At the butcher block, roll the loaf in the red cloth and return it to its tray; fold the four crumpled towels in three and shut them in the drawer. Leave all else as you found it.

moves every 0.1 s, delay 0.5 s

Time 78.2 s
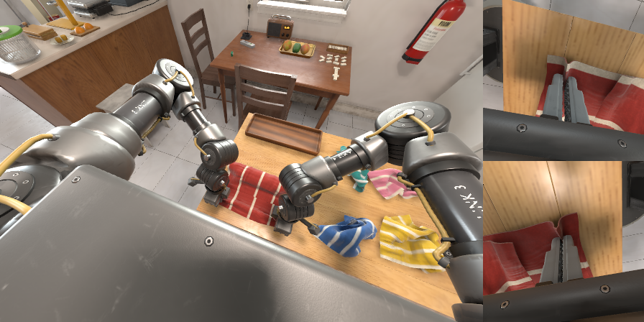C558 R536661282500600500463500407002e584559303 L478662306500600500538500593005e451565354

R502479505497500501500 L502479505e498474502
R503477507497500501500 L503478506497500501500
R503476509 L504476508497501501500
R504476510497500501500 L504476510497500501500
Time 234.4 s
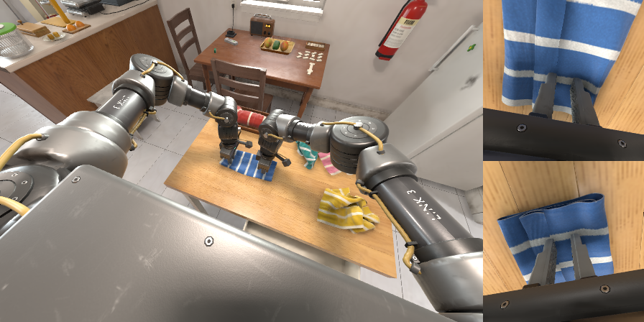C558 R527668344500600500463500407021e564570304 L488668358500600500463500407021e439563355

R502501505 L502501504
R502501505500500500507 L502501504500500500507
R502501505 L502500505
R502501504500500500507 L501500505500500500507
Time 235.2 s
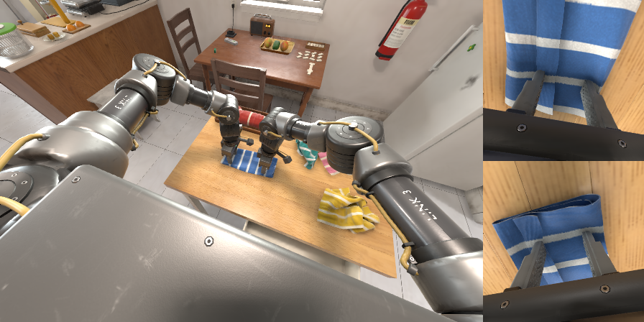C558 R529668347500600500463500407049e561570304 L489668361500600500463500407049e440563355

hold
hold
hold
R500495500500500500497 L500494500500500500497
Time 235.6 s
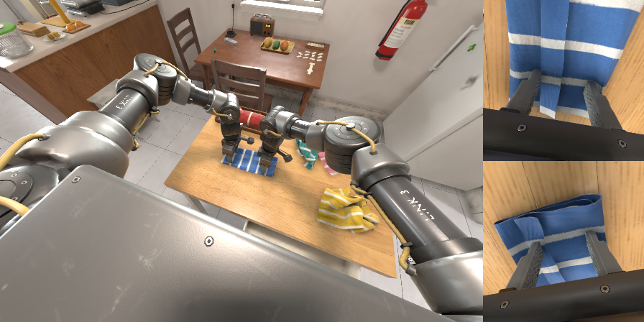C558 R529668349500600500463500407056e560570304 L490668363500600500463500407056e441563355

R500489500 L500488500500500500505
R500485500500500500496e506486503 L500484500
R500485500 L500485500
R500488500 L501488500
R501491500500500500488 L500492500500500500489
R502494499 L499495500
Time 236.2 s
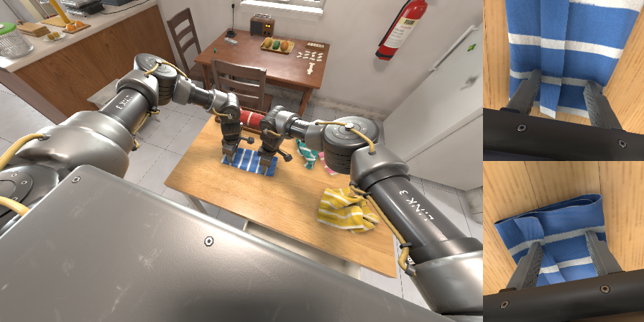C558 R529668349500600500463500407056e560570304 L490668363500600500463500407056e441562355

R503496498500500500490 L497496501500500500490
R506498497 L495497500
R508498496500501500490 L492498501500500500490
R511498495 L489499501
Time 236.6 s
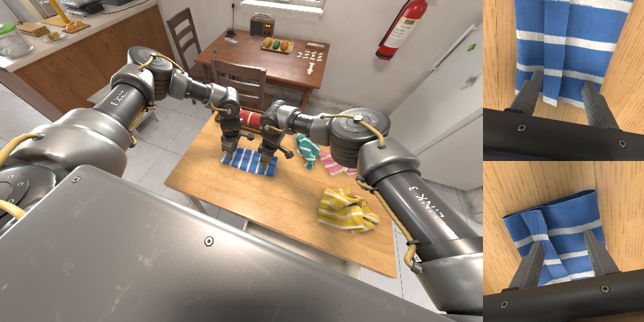C558 R529662349500600500463500407045e562565306 L490662363500600500463500407044e440558355

R513498495500500500490 L487499502500500500490
R516499494 L485499502
R515500493 L485499502
R511500495 L489500501
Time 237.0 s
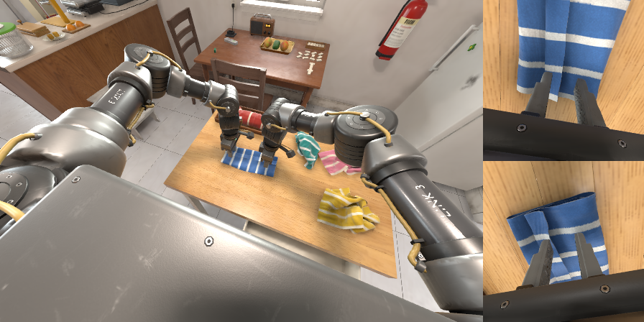C558 R530661348500600500463500407030e564564305 L489660363500600500463500407030e438557355

hold
hold
hold
R499501498504500498500 L499501496504500499500
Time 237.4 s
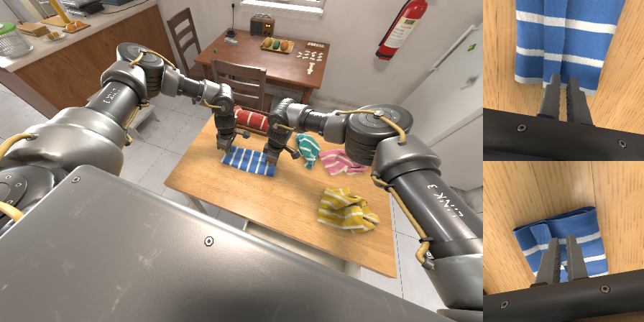C558 R536660346500600500463500407010e573563305 L483660364500600500463500407010e433557355

R498503496508500497500 L499502492508500497500
R498504495510500496500 L498504489510500496500
R498505496510500496500 L498504490510500496500
R499505498510500496500 L498505493510500496500
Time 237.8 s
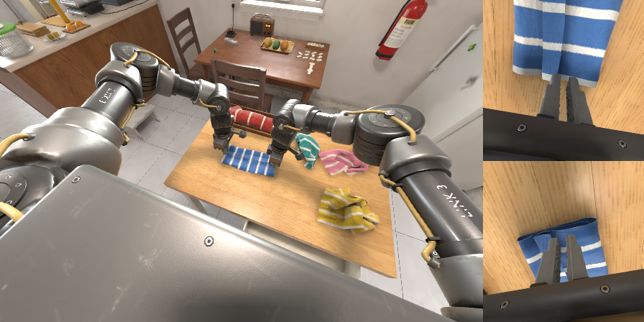C558 R538660345500600500463500407010e574563305 L481660364500600500463500407010e431557355

R499506500510500496500 L500506497510500496500
R500508500508500497500 L500508498507500497500
R500510499505500498500 L500510499505500498500
R501511499503500499500 L500511499503500499500
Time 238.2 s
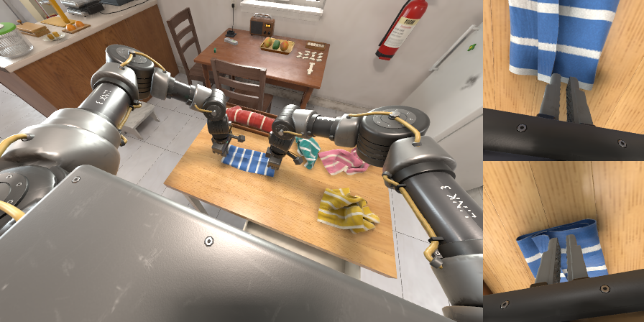C558 R537661344504599510463510408010e576564305 L481661362504599510463510408010e428557354

R500511500502500499500e497505499 L500512500503500499500
R500509500503500499500e496504500 L500510500503500499500
R500507500 L500507500
L500504500501500499500
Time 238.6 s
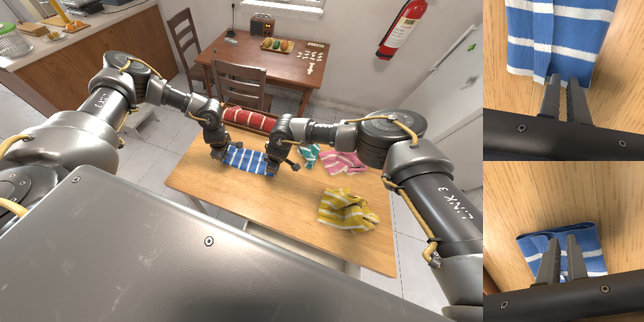C558 R537664344509597521464523410010e577565304 L481664360508597521464522410010e424560353

R500505501500500500508 L500504501500500500508
R501505502496500501500 L501504502496500501500
R501505504493500503515 L501504504493500503515
R502505505491500504500 L501505504491500503500
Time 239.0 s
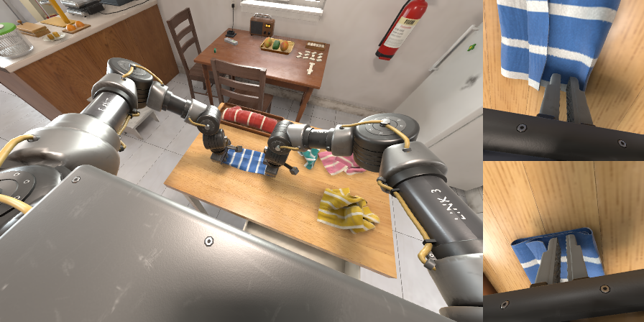C557 R537667344510596525464527411009e576568304 L481667360510596525464527411009e424564353

R501506503492499503509 L501506504492500503507
R501505504494500502500 L501505505494500502500
R501505504495500502507 L501505504495500502508
R502505505495500502500 L502504506495500502500
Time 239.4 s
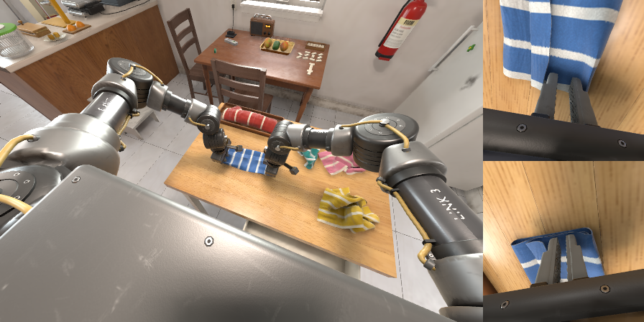C557 R537667345510597523464525410016e576568305 L481667361509597523464525410023e424564353

R502505505495500502507 L501505505495500502507
R503505506495500502500 L502505506494500502500
R502506505494500502507 L501505505494500503507
R502505506495500502500 L502505507496500502500
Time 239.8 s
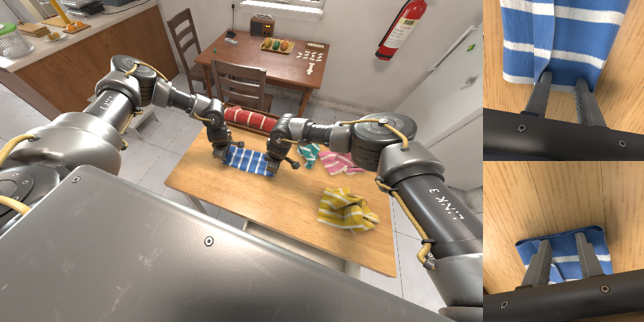C557 R538667347506599514463515408037e575568305 L481667363506599514463515408037e427563354

R502505505497500501508 L502504506497500501508
R503504506499500501500 L502504506
R502504505 L501504505499500501500
R501504504500500500500 L501503504500500500497
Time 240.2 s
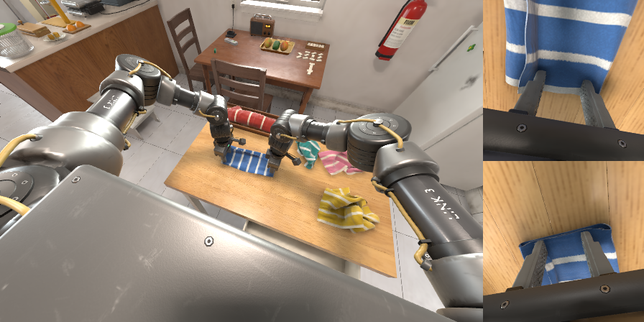C557 R539668348503600507463508408051e573568305 L482668364503600506463507407051e430563355

L501503503500500500490
R501504502500500500500 L501503502500500500490
L501503502501500500509
hold
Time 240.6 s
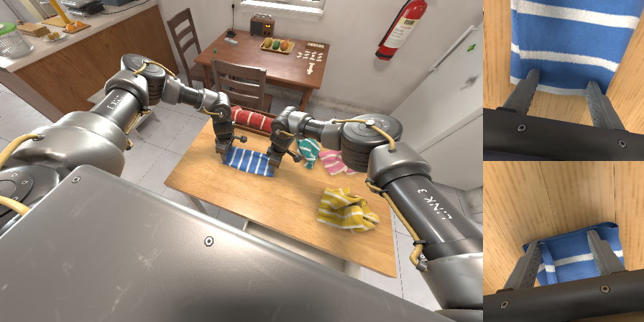C557 R539668350501600502463502407060e570569305 L483668366501600502463502407061e433563355

hold
hold
hold
hold
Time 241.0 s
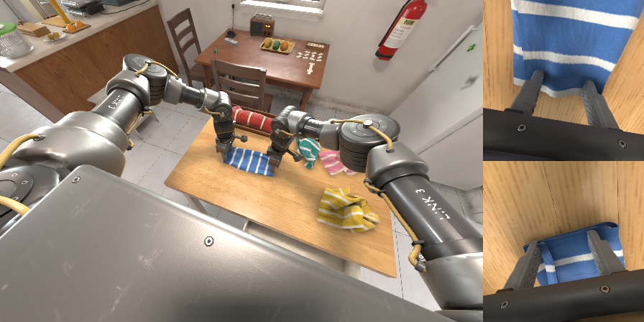C557 R540668350501600502463502407060e569569305 L483668366500600501463501407051e435563355

hold
R501499501500500500503 L500498501499500500500
R501494502499500500504 L499494501
R501490503 L500490501
R500488502499500501500 L500488499
R500488500 L500487499499500500500
R501489500499499501500 L500488499499499500500e500490501
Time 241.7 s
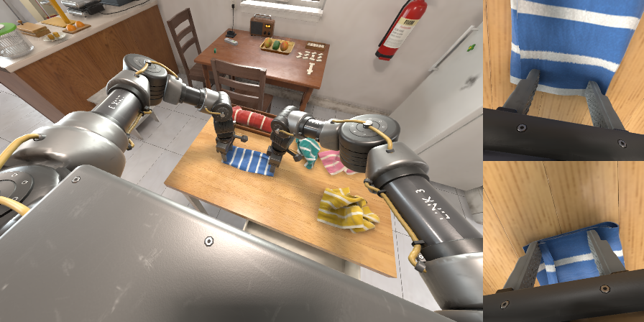C557 R539668350501600502463502407060e569569305 L483668366501600502463502407060e435563355

R500490500500493501500 L500490500499493500500e500492501
R500491500500486501500 L500492500499486500500
R500492498501481500500 L499492501499481499500
R501491498501480501500 L498491501499480499500
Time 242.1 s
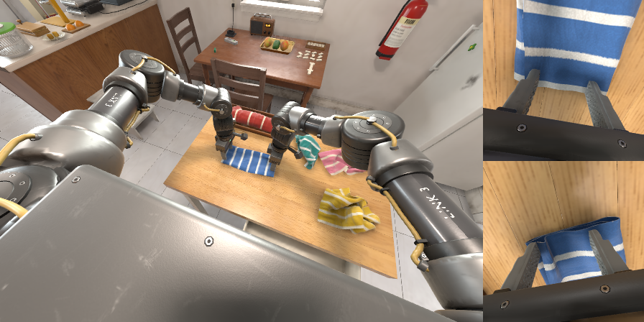C558 R540664350501600500463501407064e569567305 L483664366501600501463501407060e434560354

R502492497501480501500 L497491500499480499500
R502492497501481501497 L498492500499481499500
R501492497501481501497 L498493500499481499500
R501493497501480501500e506486501 L498493501499480499500
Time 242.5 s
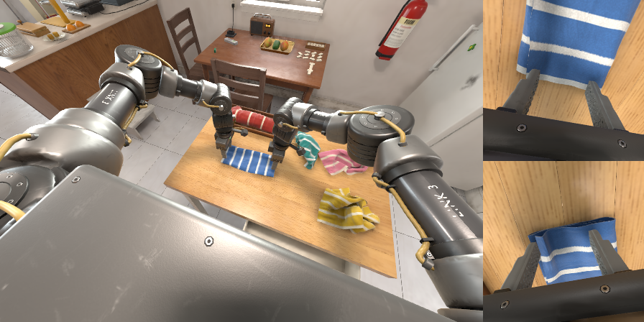C558 R540660350499600501477500403064e571563305 L483660366501600499477500403060e432558355

R502494497500480501500 L498494501499480499500
R501495497500480501500 L498495501499481499497
R500496498501481501500 L499497500499481499497
R500498498501481501497 L499498500499481499497
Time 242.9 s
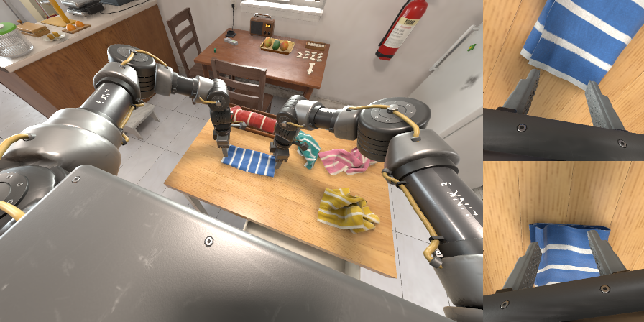C558 R540658349498600502500502400061e574560305 L482657366502600499500499400060e430557355

R500499498501481501497 L500499500498480500500
R500499499501481500500 L500499500498480500500
R499500499502480500500 L501500500498481500500
R498500499502480501500 L500500500499481500500
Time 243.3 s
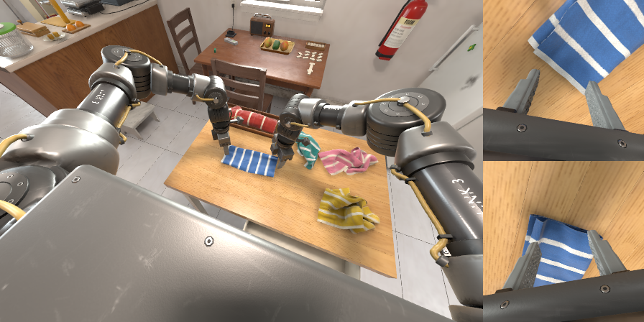C558 R541655348496600501526502404061e576555306 L481655367504600498525497403058e427557354

R499500499501480501500 L500501499499481500500
R499500499501481500500e502502499 L501500499499480500500
R498501499502481500500 L502501499498480499500
R498501499502481500500 L501501500498480500500
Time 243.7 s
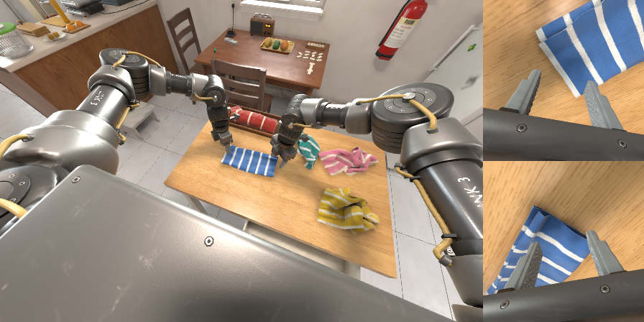C558 R541655348495600502550504413058e577553306 L481655367505600497550495414057e425559354

R499501500502480500500 L501501500498481500500
R498502500501480500497e501502500 L501501500499481500500
R498502500501481501500 L501502499499481499500e499502500
R498502500501482501500e502506500 L502503499499482500500
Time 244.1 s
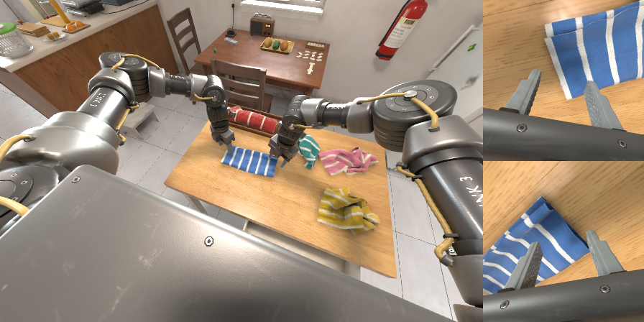C558 R540655347494600503573506432058e578552305 L481655366506600497573493432057e424560353

R499500501501488500500 L502500500499488500500
hold
hold
hold
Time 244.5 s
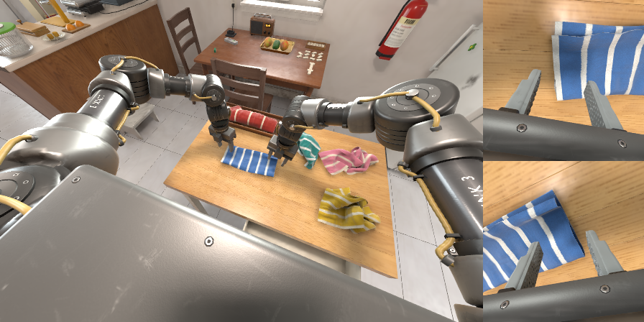C558 R539654348493600503587507451055e578550306 L482654366507600496586492450057e424560353

hold
hold
hold
R498504501500499500500 L502504499501499500500
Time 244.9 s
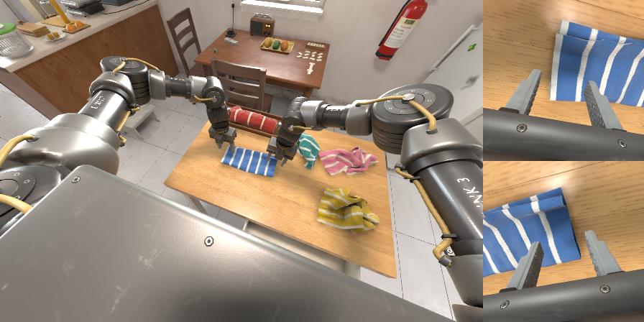C558 R539656348492600503593508463055e577553306 L482656366508600496592491463057e424562353

R496508501500498499500 L503508499501498501500
R494511501 L504511499500498501500
R494510501500498499500e491512501 L505511500500498501500
R496510501500498499500e492514501 L504510499500497502500
R496510500500497498500e491514500 L503510499501497502500
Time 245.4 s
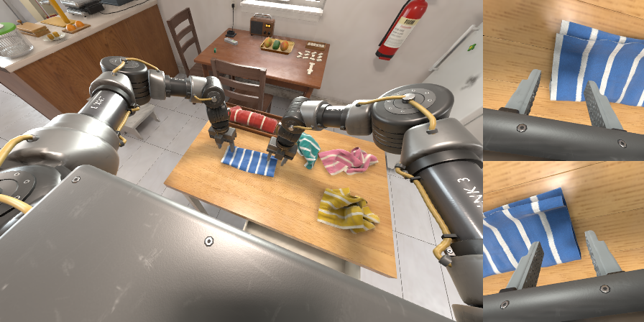C558 R539656348493600503593508463055e577553306 L482656366508600497592492463057e424563353

R498509501500497498500 L502509499501498502500
R498509500 L501509499501498501500
R499509500499499499500 L501508500
R500509500 L500509500
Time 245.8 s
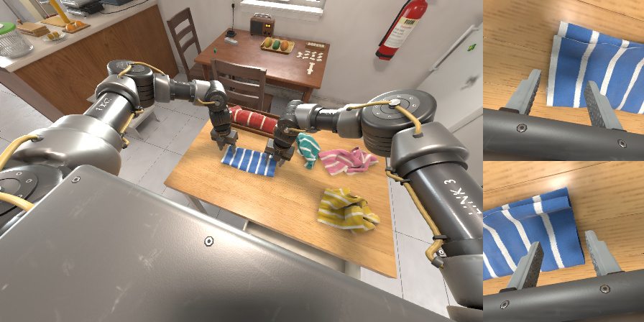C558 R537660348494600502594507465055e575556306 L484660366507600497593493465057e426564353

R500509500e497512498 L500509500
R501509500e500514498 L500509500
R501509499e500511498 L500508500
R500508499 L501507500
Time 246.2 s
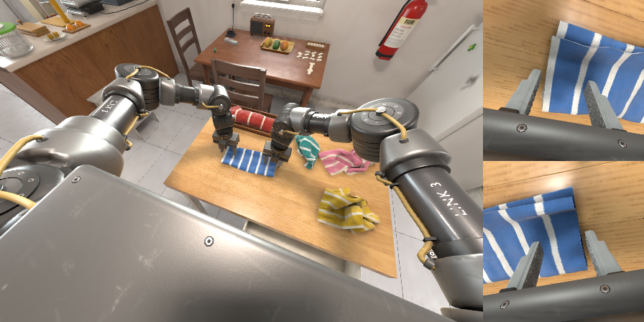C558 R536664348496600502595505468055e571560306 L484664366504600498595495468057e429567353

R500505500 L500505500
R500504500 L500504499
R500503500
hold
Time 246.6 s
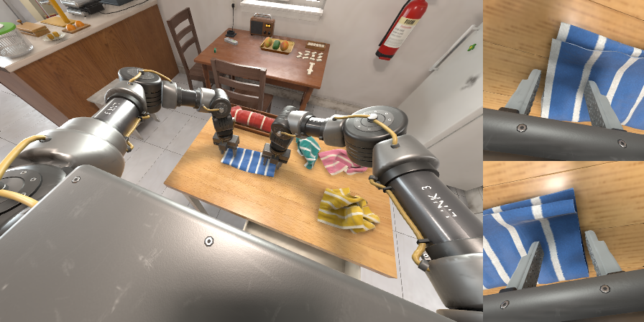C558 R536667348496600501595504468055e570565305 L484667366504600498595495468057e430569353

hold
R499503500501500501493 L501502499499500499491
R498503501501500502485 L502502499499500499483
R497503501 L503502498498500498500
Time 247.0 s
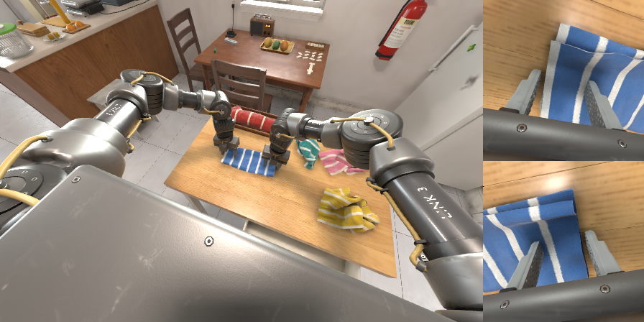C557 R536669349496600501595504469055e569567305 L485669366505600499595495468057e430570353

R495503501501500503490 L504502498498500497480
R494503502501500503490 L503502499
R495503502501500503490 L503502499499500497490
R495503502501500503500 L504502499
R496503501501500503490 L503502499499500497493
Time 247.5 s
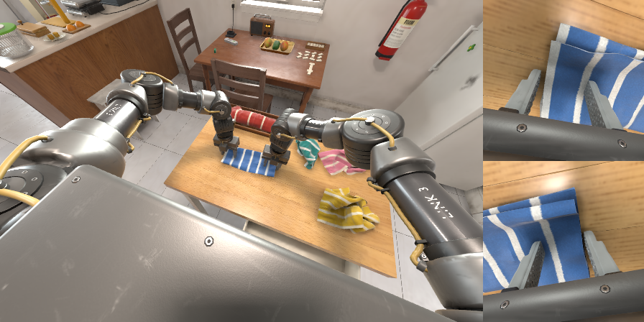C557 R536669349496600502595505468045e570566305 L485669366505600499595495468052e430570353

R495503502501500503500 L504502499498500497500
R495503501501500503492 L502502499498500498492
R495503502501500503500 L503503499498500498500
R496503501501500503495 L502503500499500498495
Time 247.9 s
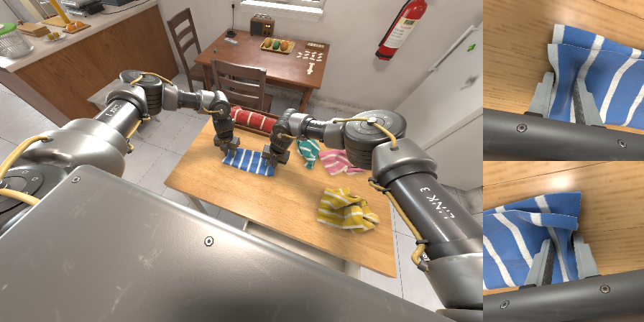C557 R535669349493600503595507469026e571567305 L486669366508600497594492468023e430571353

R496504501501500503495 L503503499499500497495
R497504501501500503500 L503503499
R497504501 L503503499499500498500
hold
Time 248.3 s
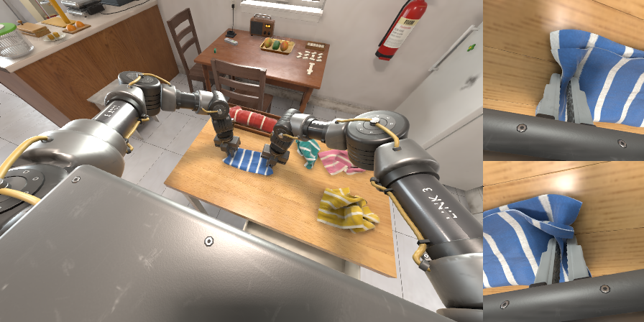C558 R533669350490599504594511469009e573567305 L487669365511599495594488468009e428571352

hold
hold
hold
R497501501501500502500 L500500501
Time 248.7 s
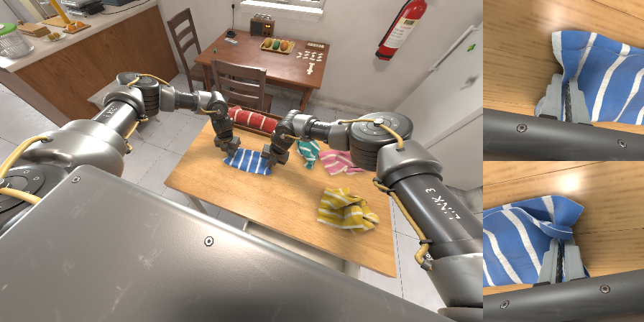C557 R533669350487599506594514469006e574568305 L488669365514599495594485468007e427572352

R497498501501500503500 L500497501499500498500
R499494500501501503500 L500493501
R501490499501501503500 L500490500499500497500
R502488498 L500488499499501497500
R503488497501500502500 L500488499499501497500
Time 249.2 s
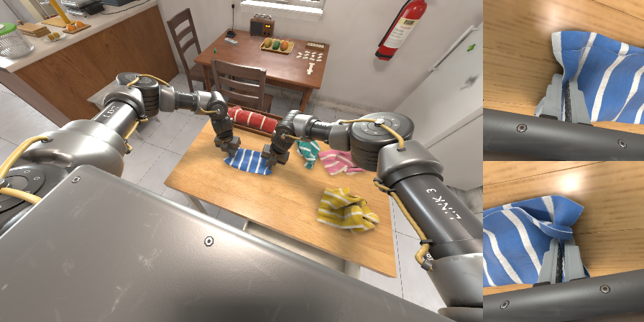C557 R533669350486599506594515469006e574568305 L488669365515599494594484469006e427572352

R503487497501501503500 L502487498499501497500
R504486496501501504500 L502486498499501497500
R505485494500501504500 L504485496499501497500
R506484492500501503500 L506484494499502497500
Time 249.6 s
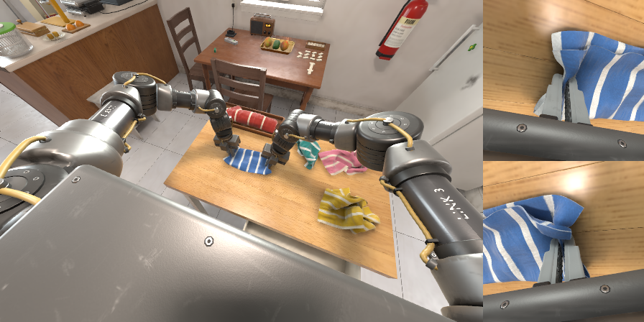C558 R532667349483598507593518468005e578566303 L488666364517598493593482469006e425571351

R507483490501502503500 L508483491499502497500
R508482488501502503500 L509482491499501497500
R509481486501502503500 L511481489499501497500
R511480485500501503500 L512480488499502497500
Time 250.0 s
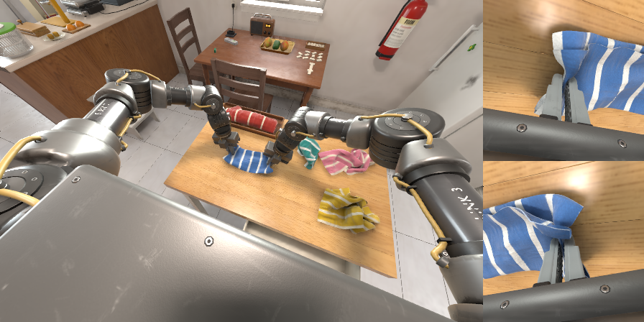C558 R533662348480598509592522468005e584563303 L489662364521597492592478468006e422569351

R512479485500501503500 L513479487499502497500
R511480485500501503500 L513480488499502497500
R507487489 L509486491
R503494495
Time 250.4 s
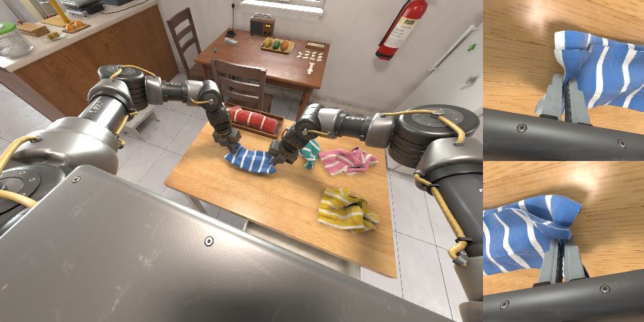C558 R536655345476597510590526466005e593560301 L491655361524597490590474466006e420566352

R500499499500500501500
hold
L500500500500500499500
hold
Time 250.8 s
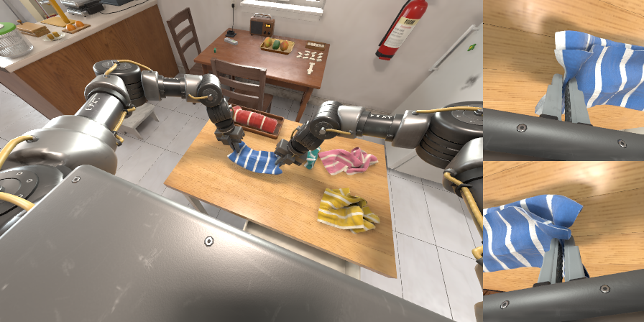C558 R540648339473596511589529465005e603555297 L496647357528595489589470465006e420563352

hold
hold
hold
hold
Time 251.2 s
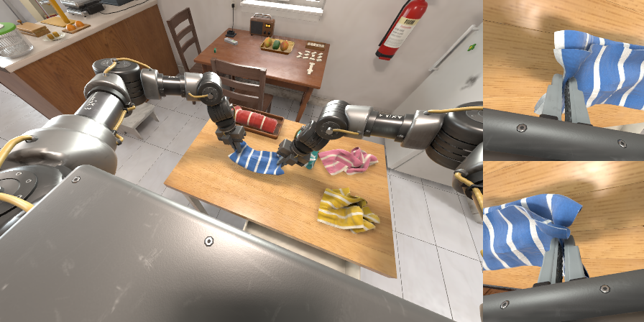C558 R541646338472595511588531465005e605555296 L497646355528595488588469464006e420563352

hold
hold
B496500500
B485500500
B470500500
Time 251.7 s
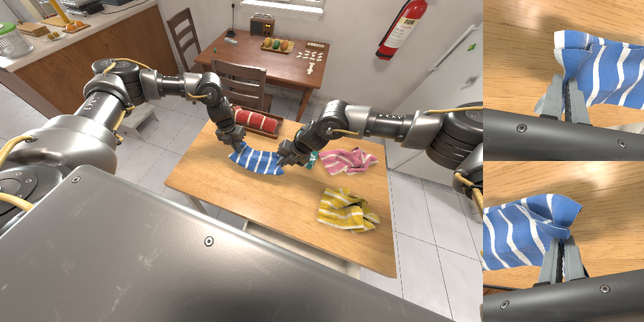C558 R541646338472595511588531465005e605555296 L497646355529595488588469464006e420563352

B456500501
B446500501
L498497494 B441500501
B442500501
B448500501
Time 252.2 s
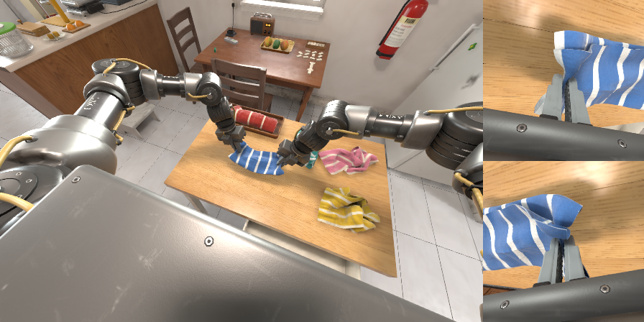C558 R540647337471595511588531464005e604554292 L497647355529595488588469464006e418563348

B460500501
B475500500
hold
hold
